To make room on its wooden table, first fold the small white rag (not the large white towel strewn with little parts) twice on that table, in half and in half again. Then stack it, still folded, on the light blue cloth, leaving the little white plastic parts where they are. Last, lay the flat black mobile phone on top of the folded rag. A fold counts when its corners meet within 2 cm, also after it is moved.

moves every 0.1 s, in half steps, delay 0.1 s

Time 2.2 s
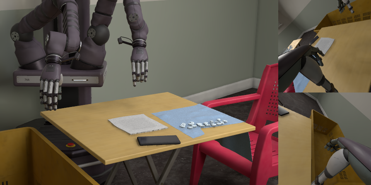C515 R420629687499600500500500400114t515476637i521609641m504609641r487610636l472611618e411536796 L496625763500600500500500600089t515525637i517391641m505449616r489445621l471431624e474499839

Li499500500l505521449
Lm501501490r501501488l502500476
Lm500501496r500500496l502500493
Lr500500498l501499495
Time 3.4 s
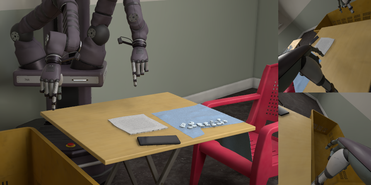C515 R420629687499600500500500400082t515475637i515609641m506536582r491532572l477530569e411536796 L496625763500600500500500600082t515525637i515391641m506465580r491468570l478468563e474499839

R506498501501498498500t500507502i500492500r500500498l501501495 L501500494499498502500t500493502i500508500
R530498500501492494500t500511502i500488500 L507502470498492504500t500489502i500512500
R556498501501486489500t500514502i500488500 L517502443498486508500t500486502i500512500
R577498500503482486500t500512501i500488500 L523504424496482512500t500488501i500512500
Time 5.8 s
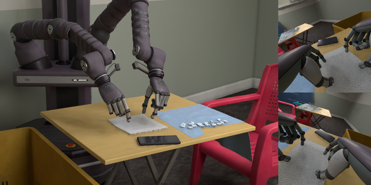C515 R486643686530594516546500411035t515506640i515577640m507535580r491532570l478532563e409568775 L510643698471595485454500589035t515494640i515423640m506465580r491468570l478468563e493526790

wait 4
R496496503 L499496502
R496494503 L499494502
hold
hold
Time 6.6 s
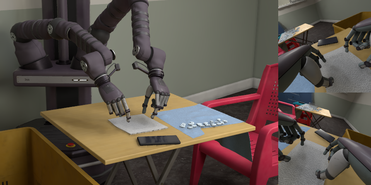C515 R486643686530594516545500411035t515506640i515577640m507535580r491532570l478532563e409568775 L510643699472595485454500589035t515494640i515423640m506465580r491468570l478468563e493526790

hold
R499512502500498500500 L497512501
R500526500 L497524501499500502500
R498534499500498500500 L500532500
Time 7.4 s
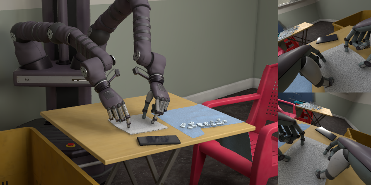C515 R486649685530594516547500412035t515506640i515577640m507535580r491532570l478532563e409573774 L510649699471594485454500589035t515494640i515423640m506465580r491468570l478468563e496529789

hold
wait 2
R497502501 L497504501
R497508501 L497508501
R497510501 L500510500
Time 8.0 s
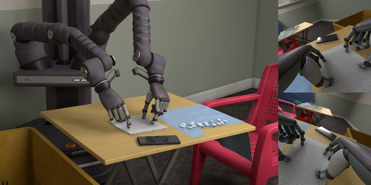C515 R486650685530594516547500411035t515506640i515577640m507535580r491532570l478532563e409574774 L510650699471594485453500588035t515494640i515423640m506465580r491468570l478468563e495529788

R499510502 L499510502
Rt499501500 Lt499499500
R498508504 L496506503
Rt499502500
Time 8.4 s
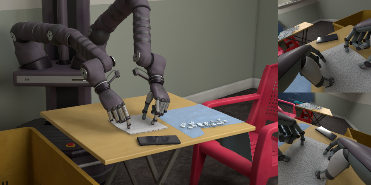C515 R486650685530594516547500412036t516505640i515577640m507535580r491532570l478532563e409575774 L511650698471594485453500588035t516495640i515423640m506465580r491468570l478468563e496530788

Ri500501501 Lt498498500
Li499499501
Rt499503500i500502501 Li499498501
R498508504
Rt499506500i500496500 Lt499494500i500505500
Ri499495500
Li500506500
R498506504i500495500 L496504503i500506500
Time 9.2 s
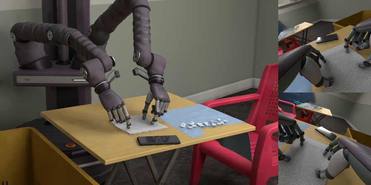C515 R486650685531594515546499411032t516508640i515575641m507535580r491532570l478532563e409575774 L511650698471594485453500588032t516493640i515426641m506465580r491468570l478468563e496530788

Ri500495500 Li500506500
Ri500495500 Li500506500
Rt499498500i500495500 L498506504t499502500i500506500
Ri500495500 Li500506500
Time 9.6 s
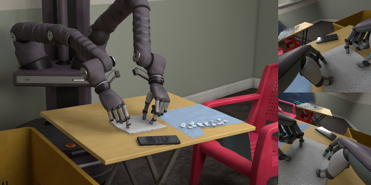C515 R486650685531594516547500411028t516509640i515570641m507535580r491532570l478532563e409575774 L510650698471594485453500588027t516491640i515433641m506465580r491468570l478468563e495530788

R497508505i500495500 Li500506500
Ri500495500 Lt499501500i500506500
Ri500495500 Li500506500
Ri500495500 Li500506500
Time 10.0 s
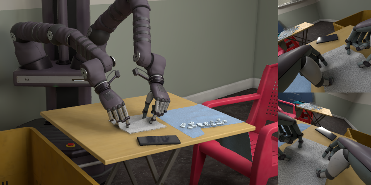C515 R486650685531594515546499411026t516509640i515564641m507535580r491532570l478532563e409575774 L511650698471594484453500588025t516492640i515439641m506465580r491468570l478468563e496530788

Ri500495500 Li500506499
Ri500495500 Li500506499
Ri500494500 Lt499498500i500503499
Ri500494500 Lt499493500i500506498m500500498r500500498l500500498
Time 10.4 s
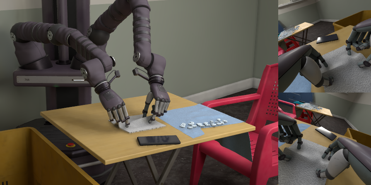C515 R486650685531594515546499411024t516509640i515559641m507535580r491532570l478532563e409575774 L511650698471594484453500588021t516492639i515445640m506465580r491468570l478468563e496530788

R495508504i500494500 Lt500488499i501510496m500500496r500500496l500500497
Rt500501500i500498499 Lt499486498i501512495m500500496l500500497
Rt500507499i500494497m500500498r500500498l500500499 Lt499487499i501510497m500500496r500500496l500500497
Rt500513499i501490496m500500496r500500496l500500497 L497504501t499490499i501507499m500500496r500499496l500499497
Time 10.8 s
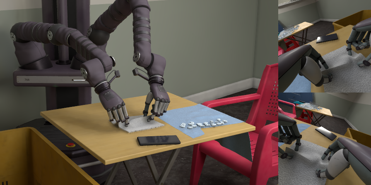C515 R486650685531594516547499411021t516509640i516554640m507535580r491532570l478532563e409575774 L510650699471594485453500588005t517481638i516456636m507465576r491468567l478468560e496530788

Rt499514499i501488496 L497504501t499492499i501506499m500500496l500499497
Rt499513499i501490497m500500496r500500496l500500497 Lt499491499i501507499m500500496r500499497l500499497
Rt499510499i501493498m500500496r500501496l500501497 L497506501t499490499i501507498m500500496r500499497l500499497
Rt499509499i501494499m500500496l500501497 Li501508497m500500496r500499497l500499497
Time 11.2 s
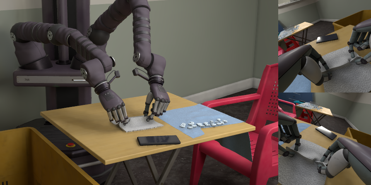C515 R486650685530594516547500412002t517522639i517542636m507535575r491532565l478532559e409575774 L511650698471594485453500588001t517479639i517460637m507465570r491467562l478467556e496530788

Rt499509499i501493499m500500496r500501497l500501497 Lt499488498i501509497m500499497r500499497
Rt499510498i501493498m500500496r500501497l500501497 L496506503r500499498l499499498
Rt499511498i501492497m500500496r500501497l500501497 Lt499487498m500498499r500498498
R498506504500498500500t499512498i501491497m500501497r500501497l500501497 Lt499486497i501509496m500498499l499498499
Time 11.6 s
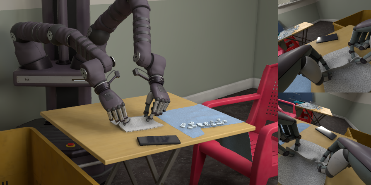C515 R486650685530594516547500411001t517522639i517540637m507535569r491534561l478533555e409575774 L511650698471594485453500588001t517479639i518461638m507464567r491465559l477466553e496530788

Rm500501497r500501498l499501498 Lt498487498i500509497
Rt499513497m500502498r500502498l499501499 Lt498489498i499507497
R498506504500500500500i500492497l499502499 Lt498491499i499505499
Rt498511498i500494498e496500495 Lt499492499i500502500m500500501r500500501l500501501
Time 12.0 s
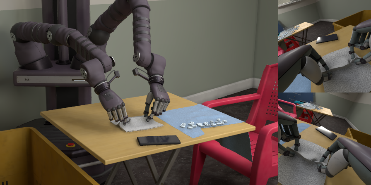C515 R486650685530594516547500412001t517522640i518539638m507537566r491536558l477535552e409575773 L511650698471594485453500588002t517479640i516462639m507463566r491464558l477464552e496530788

Rt498509499i500495499e490494493 Lt499493499i500501500m500501502r500501502l501501502
R496506503t499508499i501496499e483490484 Lm500501504r500502504l501502503
Rt498507499i500497500m500499502r500499502l500499502e481488485 Lt499494499i500500499m500501505r500502504l500502504
Rt499506499i500498500m500499504r500499503l501498503e479490484 Lt499495499i500500501m500501505r500501504
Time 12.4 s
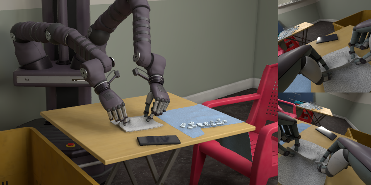C515 R486650685530594516547500412002t517522640i517539639m507538566r491536558l477536552e407574772 L511650698471594485453500588002t517479640i516461640m507464569r491466561l478466555e495530788

Ri499499500m500499505r500498504l501498504e477492483 Lm500501504r500501504l500501503
Rt499505499m500499505r500498504l501498504e476496481 L498508504m500501504l500501503
Ri500500499m500499504r500499504e476498481 Lt498496500i500500499r500501503
Ri500501500m499499504r500499504l500499503e473500479 Li500499500m500500502l500500502
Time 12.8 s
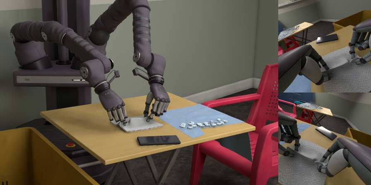C515 R486650685530594516547500412001t517522640i516540640m507536572r491533563l478533557e403571769 L511650698471594485453500588001t517479640i516460640m507465575r491467565l477468559e496530788

Rt498504499e471500482 Lm500500502
Rm500500503r500499502e471506478 Lr500500501
Rr500500502l500500501e471510478
Rl500500501e471514478 Lr500500501l500500501
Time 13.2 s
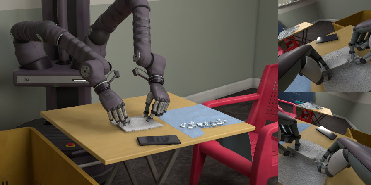C515 R486650685530594516547500412001t517522640i516541640m507535576r491533566l478533559e398570766 L511650698471594485453500588001t517479640i516459640m507465577r491467567l477468560e496530788

Rm500500501e467518478
Rl500499501e468522479 Lm500500501
Re467528478
Re470532479
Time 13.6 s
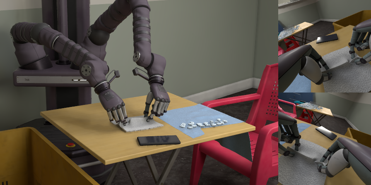C515 R486650685530594516547500412001t517522640i516541640m507535577r491533568l478532561e392572762 L511650698471594485453500588001t517479640i516459640m507465578r491467568l477468561e496530788

Rm500500501r500500501e469536481
Re473542483
Re474550484
Re479554489 Le504508497
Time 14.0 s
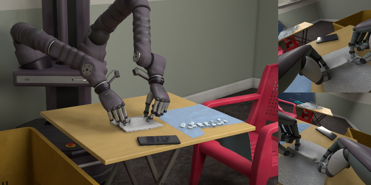C515 R486650686530594516547500412001t517522640i516541640m507535578r491533568l478532561e387578759 L511650698471594485453500588001t517479640i516459640m507465578r491467568l477468561e496530788

R495490502 L498492504
R495468502500502500500 L500470504
R493440501 L502442505
R496416500 L502418505
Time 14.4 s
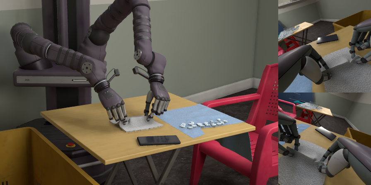C515 R486647685530594516546500411001t516523640i516542640m507535578r491533569l478532561e383582757 L511647699471594485453499588001t515477640i516458641m507465578r491467568l477468561e495529788

R496412500 L501412503
R496418503 L499418502500502500500
R486438506500510500500e477464497 L490438493500512500500
R466458509501524498500 L478460481500526500500e526504519
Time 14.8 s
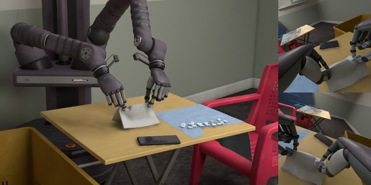C515 R485632685531594516546500411001t515523640i516542641m507535578r491533569l478532561e381574757 L511632699471594485454500589001t515477640i516458641m507465578r491467568l477468561e490521794

R451480510502536496500 L469482474499536502500e545526508
R445494514503540495500 L466492470499540502500
R449500516501540494500 L464496469498542504500
R450502517501542494500 L462498469498542504500
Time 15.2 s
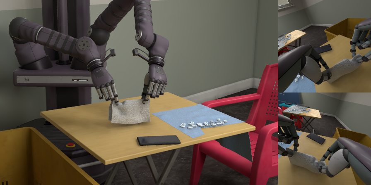C515 R477629687535593509526500403001t515523640i516542641m507535578r491533569l478532561e371566755 L505629694468594492475500597001t515477640i516457641m507465578r491467568l477468561e496523796

R453500516501542494500 L461498468498542504500
R453500516501542494500 L459498467498542504500
R453500516501542494500 L456498467500540504500
R457500518500542496500e479490500 L456498467500540504500
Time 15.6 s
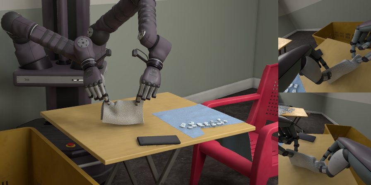C515 R470629689540592501503499400001t514523639i516543641m507535578r491533569l478532561e363560755 L499629689465594499498500600001t515477640i516457641m507465578r491467568l477468561e501531792

R459498517500542496500t501502500 L453498468501540503500
R460498515500542496500 L452500467499542502500
R462500516498540495500 L449500468499542502500
R464502517498540495500e496504498 L448500470500542504500
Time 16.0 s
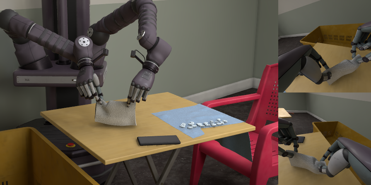C515 R461629691542590488473500404001t514523640i516543641m507535578r491533569l478532561e359557756 L490629683464593510527500596001t515477640i516457641m507465578r491467568l477468561e503541785

R466502516498540495500e499508497 L448498470501540503500
R467500514497542496500e505508498 L448500470501540503500
R478508515496532498500e514508499 L461506484498530504500
R496518520494516503500e522512498 L485518503495516504500
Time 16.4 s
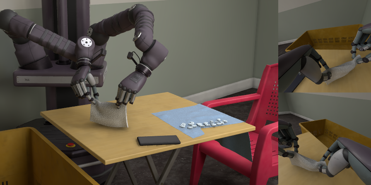C515 R455629693540588476449500414001t514523640i516543641m507535578r491533569l478532561e358557755 L481630678467592520551500586001t515477640i516457641m507465578r491467568l477468561e499552775

R513528530489504508500 L509526525489504508500
R525534543483500511500 L525534543483500511500
R533540554479500514500 L534538555478500515500
R537540558476500515500 L539540559476500515500
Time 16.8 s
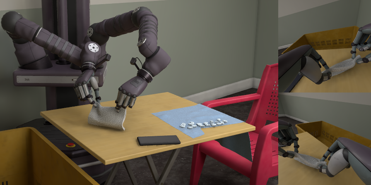C515 R458635698535588468446491416001t514523640i516543641m507535578r491533569l478532561e363559755 L482635682463592514554509583001t515477640i516457641m507465578r491467568l477468561e503555777

R538540561476500515500 L538540561476500515500
R538542561476500515500 L538540561476500515500
R538538561476500515500 L536538560478500515500
R534532555478500515500 L533532556478500515500
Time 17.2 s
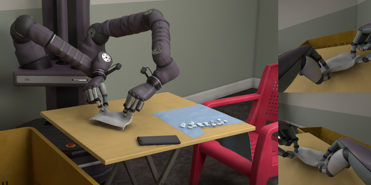C515 R464643708527585455448473419001t514523640i516543641m507535578r491533569l478532561e376563757 L489643692454589500553527581001t515477640i516457641m507465578r491467568l477468561e516558789

R528524545483500511500 L527524546483500511500
R521518534 L521518534
R511510522 L512508520496500503500
hold
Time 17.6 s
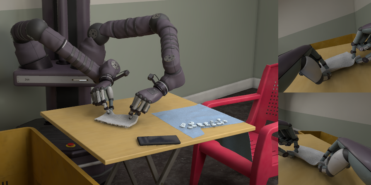C515 R469647715522582447450463422001t514523640i516543641m507535578r491533569l478532561e387568761 L493647699449586492551537578001t515477640i516457641m507465578r491467568l477468561e524564798

L500500504
R499500502
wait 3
R498494499t501501500i500499500l500500501 L499492502502500501500t500499499i500501499r500500501
R498490499500502500500t501494501i499512502r500499501 L502488501503500499500t500506500i499488501m500500501l500501501
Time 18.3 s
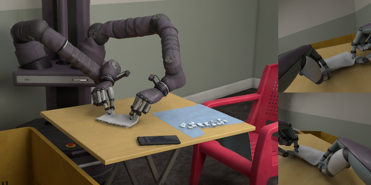C515 R469648716522582447450463422001t514523640i516543641m507535578r491533569l478532561e388568761 L494648700448585492550538578001t515477640i516457641m507465578r491467568l477468561e524565799

R500490500504502497500t500484500i498529501m500500501l500500501 L504490502506500497500t500516500i499472501r500500502
R503494504510500494500t500480499i498536499m500500502r500500501l500500501 L503494504511500492500t500520500i499469500m500500501
R503496506515500490500t500485499i500527498r500500501e476502489 L505496507516500488500i500473499l500500501
R505498512519500485500 L506496510518500487500
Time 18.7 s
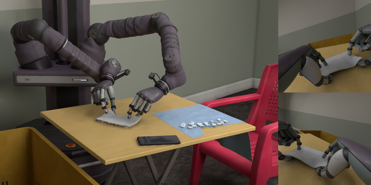C515 R470647716522583448449464422022t515512640i514563642m507535579r491532569l478532562e387567761 L494647700449586494551535579021t515488640i515438642m507465579r491467570l477469562e523563798

R508500515522500485500 L508498515522500485500
R509500516524500485500 L509500516524500485500t500501500
R509500516524500485500 L508500515524500485500
R508500515522500485500 L508500515522500485500
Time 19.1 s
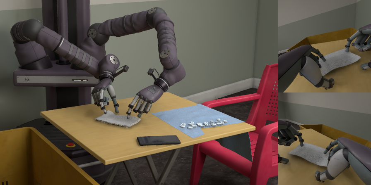C515 R472647719530587460446481418042t515502639i515583640m507535580r491532570l478532562e383568759 L497647703458590507553519582042t515498640i515418641m507465579r491467570l477468563e519556795

R507498513521500486500 L506496514522500485500
R503492511518500487500 L505492512518500487500
R501478507 L504480505512500490500
R495466504508498498500 L504466500
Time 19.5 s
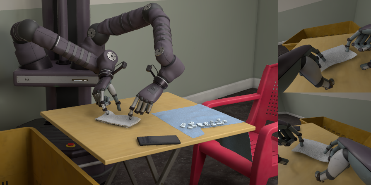C515 R473647722537588472445497416042t515502639i515583640m507535580r491532570l478532562e379568757 L498647706465592519554503584042t515499640i515418641m507465579r491467570l477468563e515551792

R492458494509492509500 L504458502503490495500
R489458483514486521500 L503458506504480493500
R489460474519482528500 L504462509505472491500
R488464471522480527500 L504466509505470491500
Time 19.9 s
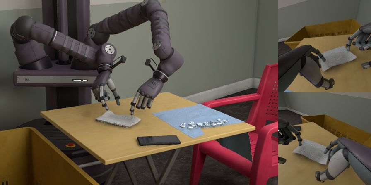C515 R472641722535591479449500414042t515502639i515583640m507535580r491532570l478532562e376563757 L499641707468592521549498587042t515499640i515418641m507465579r491467570l477468563e513545793

R490472472525480525500e503494504 L502474508506468494500
R490480472527480521500 L500482509505466496500
R492488473529478518500 L502488510504466497500
R492490473531478514500 L501490512504464497500
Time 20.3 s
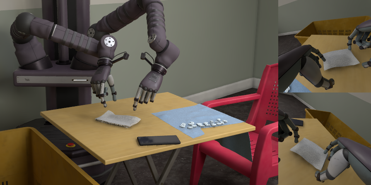C515 R470637718522597495458504409042t515502639i515583640m507535580r491532570l478532562e377561758 L500637708468593518533493594042t515499640i515418641m507465579r491467570l477468563e509536797

R491494470531476510500 L501492512504462497500
R490496468531476505500 L498494512503462499500
R491496466530474498500 L498496512503462499500
R493498467530474495500 L495498513502462501500
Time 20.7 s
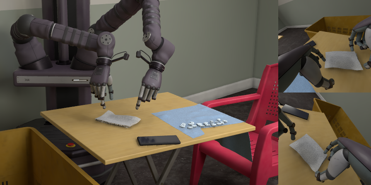C515 R468636712512597519472522407042t515502639i515583640m507535580r491532570l478532562e378563758 L500635709465593512507490599042t515499640i515418641m507465579r491467570l477468563e504528800

R493498467527472492500 L492498511500462500500
R494500469524470488500 L492498511499462502500
R497500471520470484500 L487498511499462502500
R499502472518468480500 L487498511499462502500
